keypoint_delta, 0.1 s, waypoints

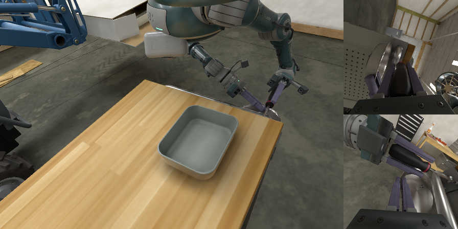R 260 552 564, 68 50 -54, -42 -35 -84, 5. L 268 497 520, -56 -1 -83, 33 -92 -22, 32. Camera 1395, -9 69 72, 99 14 0

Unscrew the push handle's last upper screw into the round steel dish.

R500499499497499496500503504 L495502498500542501501455500
